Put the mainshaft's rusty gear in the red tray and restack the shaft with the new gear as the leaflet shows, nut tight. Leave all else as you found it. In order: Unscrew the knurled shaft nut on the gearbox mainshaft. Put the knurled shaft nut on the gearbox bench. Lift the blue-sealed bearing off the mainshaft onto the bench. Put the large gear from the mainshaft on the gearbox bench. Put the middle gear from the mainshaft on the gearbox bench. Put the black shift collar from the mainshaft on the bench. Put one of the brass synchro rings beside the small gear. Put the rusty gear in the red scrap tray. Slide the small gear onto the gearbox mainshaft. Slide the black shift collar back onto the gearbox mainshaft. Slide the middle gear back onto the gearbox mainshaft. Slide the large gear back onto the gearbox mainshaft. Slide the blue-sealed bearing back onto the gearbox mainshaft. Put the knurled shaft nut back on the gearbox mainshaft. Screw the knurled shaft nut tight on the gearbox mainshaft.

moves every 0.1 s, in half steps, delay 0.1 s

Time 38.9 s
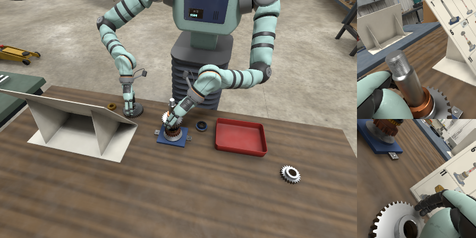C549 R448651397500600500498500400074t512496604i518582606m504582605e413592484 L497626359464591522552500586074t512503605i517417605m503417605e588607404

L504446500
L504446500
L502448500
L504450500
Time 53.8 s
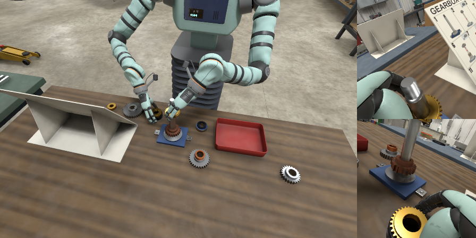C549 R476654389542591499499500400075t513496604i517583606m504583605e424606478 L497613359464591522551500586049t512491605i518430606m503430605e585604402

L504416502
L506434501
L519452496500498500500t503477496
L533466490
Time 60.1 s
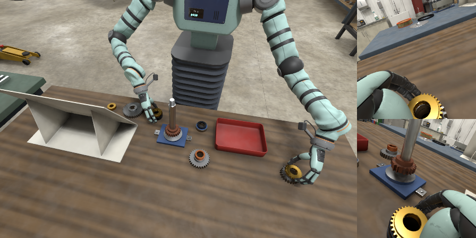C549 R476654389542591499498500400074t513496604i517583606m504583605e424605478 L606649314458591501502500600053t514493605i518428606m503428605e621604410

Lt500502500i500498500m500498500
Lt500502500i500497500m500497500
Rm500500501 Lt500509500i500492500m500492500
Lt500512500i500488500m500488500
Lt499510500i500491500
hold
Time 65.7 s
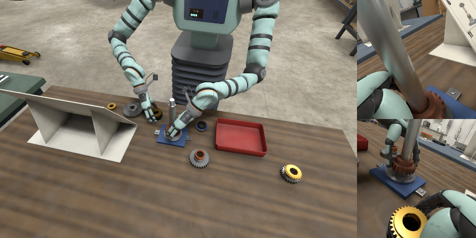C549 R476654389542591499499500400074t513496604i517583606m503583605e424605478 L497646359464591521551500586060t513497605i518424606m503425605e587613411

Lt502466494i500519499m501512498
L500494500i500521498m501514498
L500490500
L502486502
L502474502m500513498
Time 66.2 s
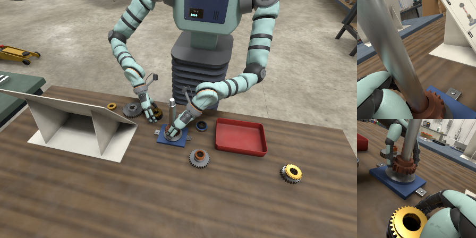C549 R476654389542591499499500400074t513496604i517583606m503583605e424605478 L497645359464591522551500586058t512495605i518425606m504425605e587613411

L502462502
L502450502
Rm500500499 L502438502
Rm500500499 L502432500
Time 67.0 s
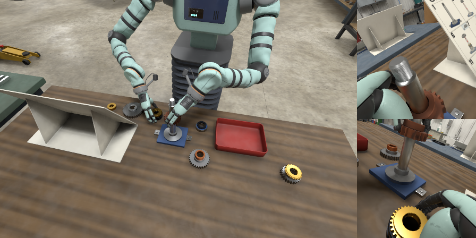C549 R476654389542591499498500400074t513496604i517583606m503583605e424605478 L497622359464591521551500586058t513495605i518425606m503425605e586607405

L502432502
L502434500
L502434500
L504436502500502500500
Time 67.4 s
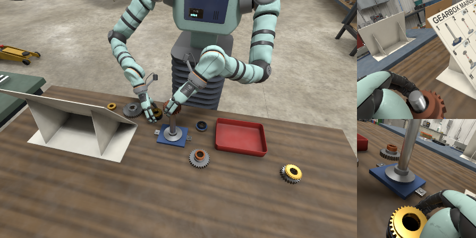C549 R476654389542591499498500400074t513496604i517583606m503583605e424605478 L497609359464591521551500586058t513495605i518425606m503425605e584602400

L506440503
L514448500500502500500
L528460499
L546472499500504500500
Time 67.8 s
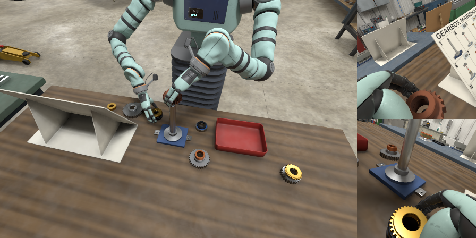C549 R475654389542591499498500400074t513496604i517583606m504583605e424605478 L499597359464591522552500585058t513495605i518425606m503425605e585597396

L563482499500506502500
L570490500500506502500
L575496498500508500500
Rm500499500 L573500498502508498500e551508510
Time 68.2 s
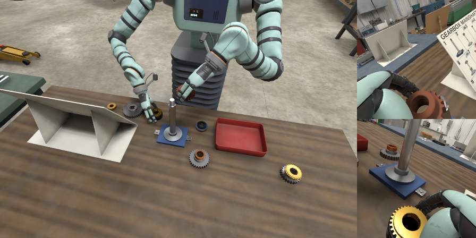C549 R476654389542591499498500400074t513496604i517583606m503583605e424605478 L512595359464591523556501583058t513495605i518425606m503425605e597598397

L570504500502508500500
L570506500500508500500
L571508498500510500500
L571510498500510498500
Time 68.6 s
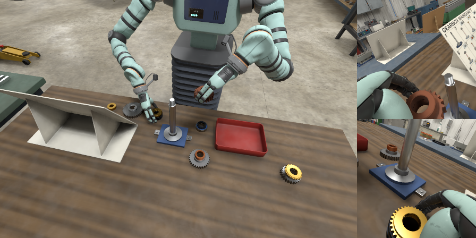C549 R476654389542591499498500400074t513496604i517583606m504583605e424605478 L528596358466591525561501580058t513495605i518425606m503425605e609600400

L570514500500508498500e544508523
L566516499502508500500e537512526
L563520499502510500500
L560524501500510500500
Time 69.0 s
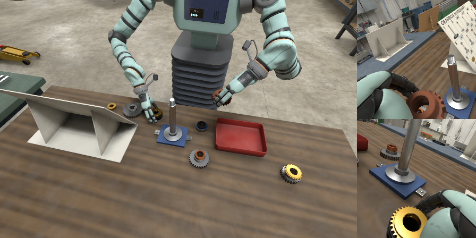C549 R476654389542591499498500400074t513496604i517583606m504582605e424605478 L543600358468590528566500575058t513495605i518425606m503425605e618602406

L556526500500508500500
L552530500500508498500
L548534499500508498500
L544538501500508500500e509520525
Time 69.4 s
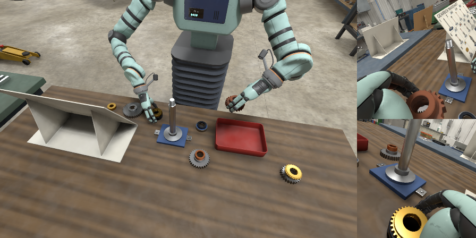C549 R476654389542591499498500400074t513496604i517583606m504582605e424605478 L555608358470591530571500570058t513495605i518425606m503425605e625604412

Rm500500501 L540542501500506500500
L534546500500506498500
L530550499500506498500
Rm499501500 L526552501500506500500
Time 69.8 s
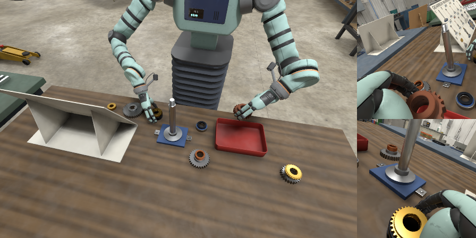C549 R476654389542591499498500400074t513496604i517583606m504582606e424605478 L563619357472590532575500567058t513495605i518425606m503425605e626609417

L520554502498506500500
L514556502e484522518
L510556501500504500500e480520516
L506550503e483516512
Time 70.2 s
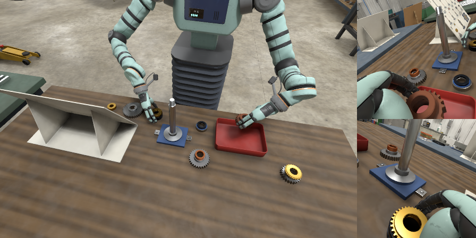C549 R476654389542591499498500400074t513496604i517583606m503582606e424605478 L568632357472590532577501564058t513495605i518425606m503425605e623613422

L504538502
Rm500501499 L502522502498500498500
hold
hold
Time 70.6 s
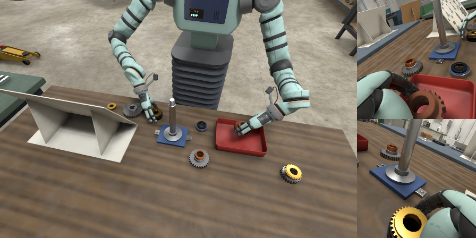C549 R476654389542591499499500400074t513496604i517583606m503583605e424605478 L568640357473591533578500563058t513495605i518425606m503425605e621615424

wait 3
Rm500500501
L498494502
hold
hold
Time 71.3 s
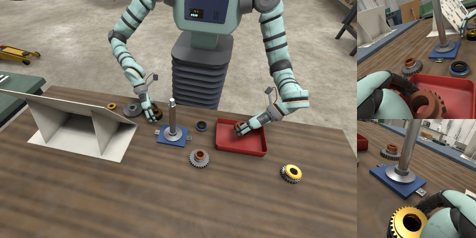C549 R476654389542591499498500400074t513496604i517583606m503583605e424605478 L568640357473591533578500563058t513495605i518425606m503425605e621615424

hold
L502512502
L502528502
L502534502
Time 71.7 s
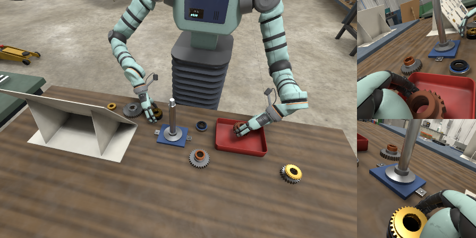C549 R476654389542591499498500400074t513496604i517583606m503583605e424605478 L568643357473591533578500563058t513495605i518425606m503425605e620616425

L502536502
L500530502500500500500
L500524502
L502518500
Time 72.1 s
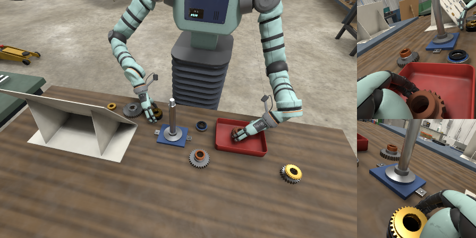C549 R476654389542591499498500400074t513496604i517583606m503583605e424605478 L568651357473591533578500563058t513495605i518425606m503425605e618617426

L502512500
L500504502
hold
hold
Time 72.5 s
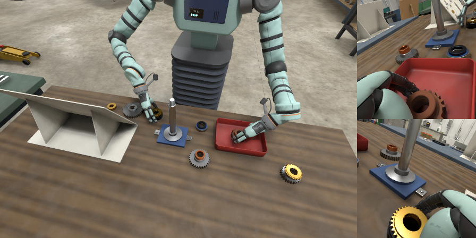C549 R476654389542591499498500400075t513496604i517583606m503583605e424605478 L568653357473591532578501563058t513496605i518425606m504426605e618618426

L500496500500500500500
hold
hold
Rm500500499
L500496502500500500500
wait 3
Rm500500501 Lt502468494i500519499m499512499
Lt500484499i500509500m500506500
Lt500501500i500499500m501500500
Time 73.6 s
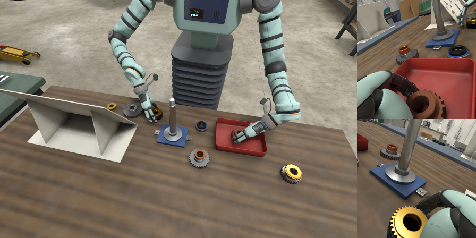C549 R476654389542591500498500400074t513496604i517583606m504583605e424605478 L568653357473591532578501563058t513496605i518425606m503425605e618618426

Lm500499500
Lt501501500i500498500m500498500
Lt501501500i500498500m500498500
Lt500502500i500497500m500496500
Lt500508500i500492500m500492500
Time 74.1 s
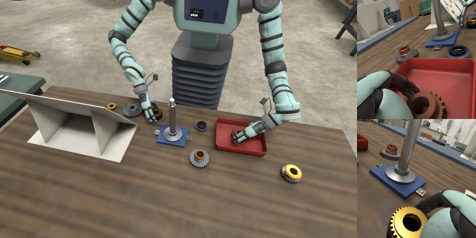C549 R476654389542591499498500400074t513496604i517583606m504583605e424605478 L568653357473591532578501563064t513499605i518423606m504423605e618618426

Lt500507500i500494500
Lt500504500
hold
Rm500499500 L502488500
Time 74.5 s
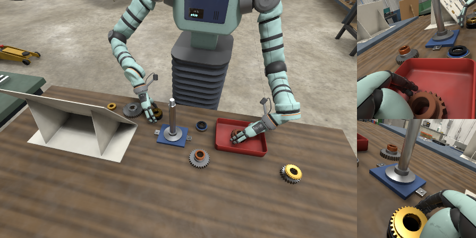C549 R476654389542591499498500400074t513496604i517583606m504583605e424605478 L568653357473591532578501563078t513506605i518416606m504416605e618618426

L502470500502500498500
L504450498500498498500
L506434497498494498500
Rm499500500 L513434489498490498500i500499500
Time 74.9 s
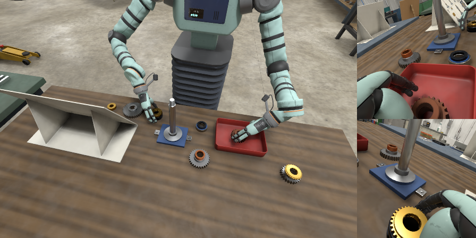C549 R476654389542591499498500400074t513496604i517583606m504582605e424605478 L569645356473591532577500564077t513506605i518416606m504416605e621615424

L525446479498488496500
L540462464497482494500e512484481
L556476448495474493500e508486483
L565492437495470491500e506484483
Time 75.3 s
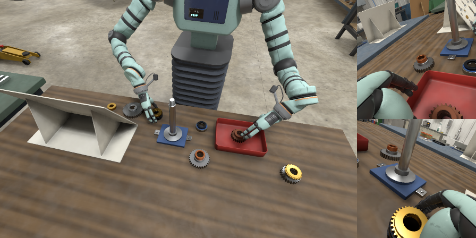C549 R476654389542591499499500400074t513496604i517583606m503583605e424605478 L574636351474592528570499571078t513506605i518415606m504416605e625612422

L568504435493468489500e502486484
L567510437491466487500e498490486
L569516437491464487500
L570516435491466487500
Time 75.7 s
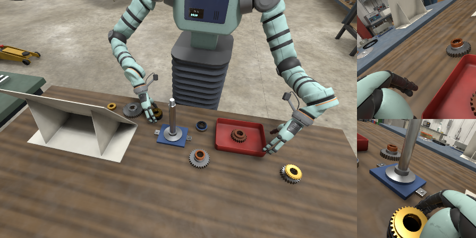C549 R476654389542591499498500400074t513496604i517583606m503583605e424605478 L591637335475596516548498588078t513506605i518415606m504416605e625608417

L572518432491466487500
L568518433493470489500
L563516441493476489500
Rm501500500 L552512453495482491500
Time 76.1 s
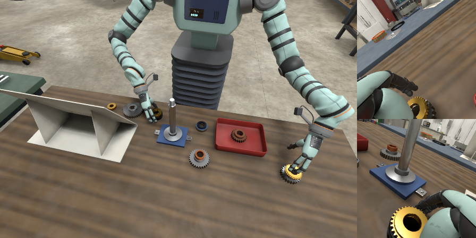C549 R476654389542591499498500400074t513496604i517583606m503583605e424605478 L606641319480598507526498596078t513506605i518415606m504416605e624603410

L536506470497488494500
L518502484496494496500
L507500495
hold
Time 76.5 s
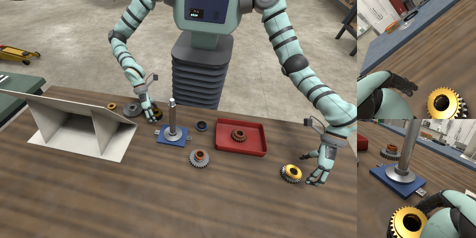C549 R476654389542591499498500400074t513496604i517583606m504583605e424605478 L613643313483598504519500598078t513506605i518415606m504416605e623600407

hold
Rm499500501 L496498504
L481506506
L469516509
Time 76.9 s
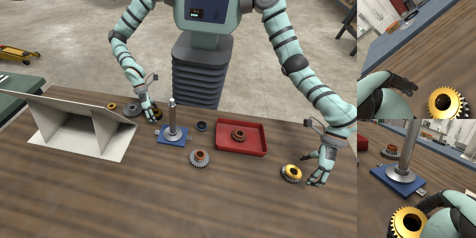C549 R476654389542591499498500400074t513496604i517583606m504583605e424605478 L612644313483598503519500598078t513506605i518415606m504416605e622601407

L467528508
L471538507
L483538504
Rm499500499 L496530504
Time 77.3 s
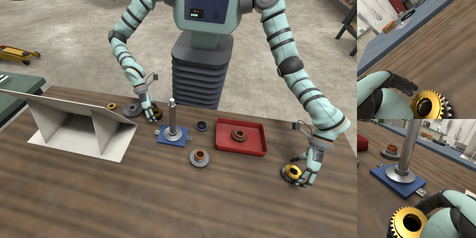C549 R476654389542591499499500400074t513496604i517583606m504583606e424605478 L606651314483598503519500598078t513506605i518415606m504416605e619604408

L500516502
L500502502
hold
hold
Lt500498500m500503500
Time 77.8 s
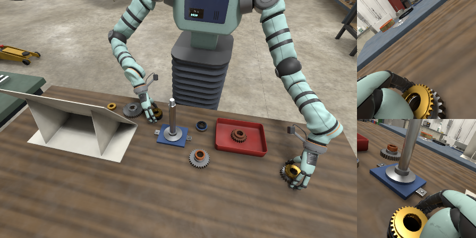C549 R476654389542591499499500400074t513496604i517583606m503583605e424605478 L606655314483598503519500598078t513506605i518415606m504416605e618604408

Lt500492500i500506500m500509500
Lt500489500i500509500m500512500
Rm500500501 Lt500490499i500509499m500512500
Lt500491499i500508499m500507500
Lt500496500i500501500m500502500
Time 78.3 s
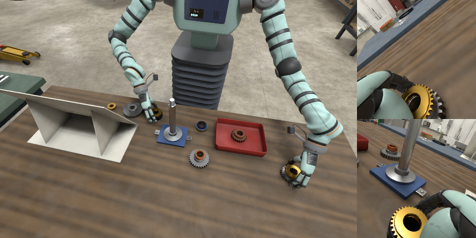C549 R476654389542591499499500400074t513496604i517583606m503583605e424605478 L606655314483598503519500598061t513497604i518424605m504424605e618604408

R500498502 Lt500483500i499508501m500506500
Lt501470497i499516500m500511499
R500498502500500502500 Lt502467495i499520499m500513498
R504498500500500514500 L500496502t502466494i499522498m500515498
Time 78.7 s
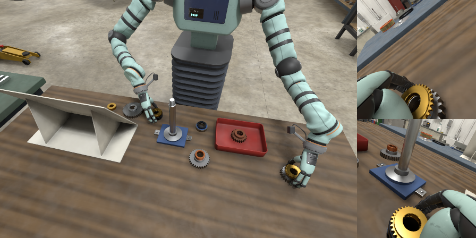C549 R476654389542591499498500400074t513496604i517583606m503583606e424605478 L606655314483599503519500598058t513495605i518424606m504424605e618604408

R506496501501500526500 L500492502
R506496501500500532500 L500488502
R504494502500500532500 L500482502i500521498
R502494504500500520500 L500468502
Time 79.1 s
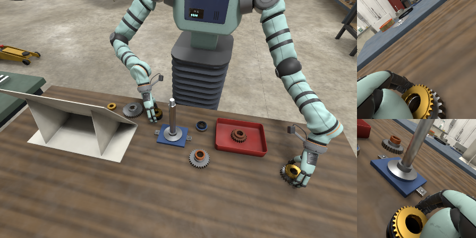C549 R476654389520598500498500400074t513496604i517583606m503583606e427608475 L606654314483598503519500598058t513495605i517425606m503425605e619605408

L500454502
L496440504500502500500
R500498502 L491426505500504500500
L487424507
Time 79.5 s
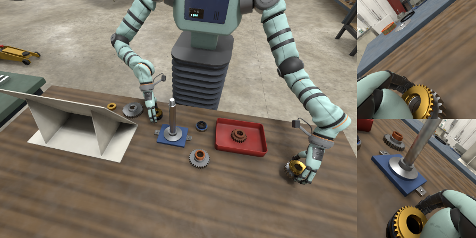C549 R476654389517598500498500400074t513496604i517583606m503583606e428608475 L605642315483599504521500598058t513495605i518425606m503425605e621603409

L483428508500504502500
L479430510500504502500
L474430513500504500500
L466434516500506500500e495496491
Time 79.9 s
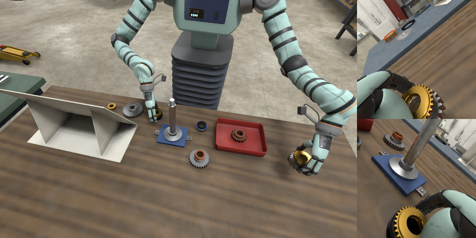C549 R476654389517598500499500400074t513496604i517583606m503583606e428608475 L601628316483599504523500597058t513495605i518425606m503425605e623601408

L462438518500506500500
L456442519500506500500
L453444521500506500500
L449450522502506502500
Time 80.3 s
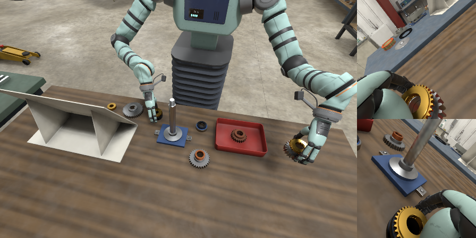C549 R476654389518598500499500400074t513496604i517583606m503583606e428608475 L592617320484599504527500596058t513495605i518425606m503425605e622601407

L447454524502506502500
L445458524500506500500
L445460524500506500500
L441464526500506502500
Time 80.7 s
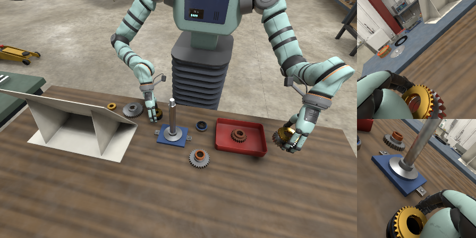C549 R476654389518598500499500400074t513496604i517583606m503583606e428608475 L580609325484599505531500595058t513495605i518425606m503425605e620600404

L441466528500506502500
L443470528500506500500e473500489
L441472528500506500500
L439474527500506500500
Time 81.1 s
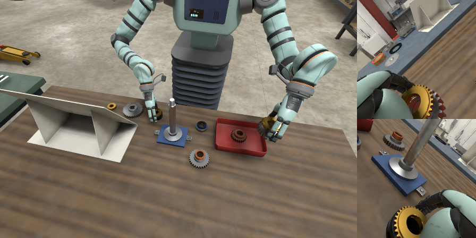C549 R476654389518598500498500400074t513496604i517583606m503583606e428608475 L567603330484599506535501594058t513495605i518425606m503425605e615600402

L441476528502506500500
L441478528502506500500
L441480528500506500500
L439480527500506502500
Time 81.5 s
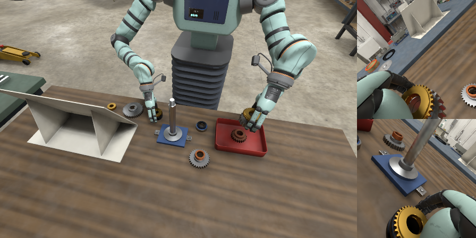C549 R476654389518598500498500400074t513496604i517583606m503583606e428608475 L554600336484599507539500592058t513495605i518425606m503425605e610599400

L438482529500506502500e463502492
L438484529500506500500
L439486527500506500500
L439486527500506500500
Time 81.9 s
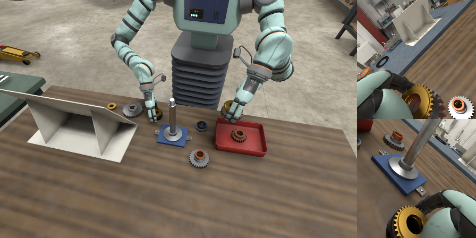C549 R476654389518598500498500400074t513496604i517583606m503583606e428608475 L540598342485599508543500590058t513495605i518425606m503425605e602599398

L438486529500506502500
L438486529500506502500
L440488530500506500500
L441490528500504500500e454498499
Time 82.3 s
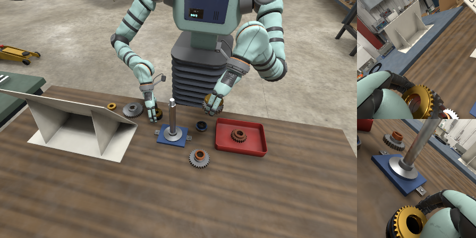C549 R476654389518598500498500400074t513496604i517583606m503583606e428608475 L526596347485598508547500588058t513495605i518425606m503425605e594597396

L439492527500504500500
L438492529500504502500
L438492529500504502500
L441492528500504500500
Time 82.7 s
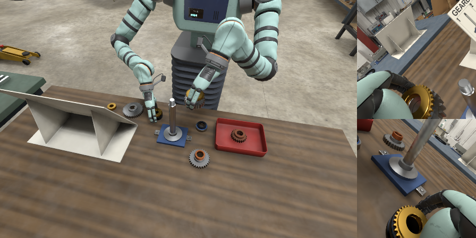C549 R476654389518598500498500400074t513496604i517583606m503583606e428608475 L512596353485598509550500587058t513495605i518425606m503425605e584597396

L443494528500504500500
L447494526
L453496523498502502500e474490497
L468500517e491488493
